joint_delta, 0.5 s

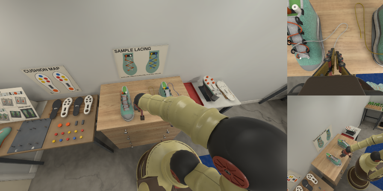R joints -25 -36 66 106 -18 27 40, 429 148 1012, 35 0 -94, 0 -100 0, 3. Torso joints 253. Camera 42 188 1734, 57 -9 -82, -16 -99 1

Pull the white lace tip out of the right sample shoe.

R457443535564460469584512
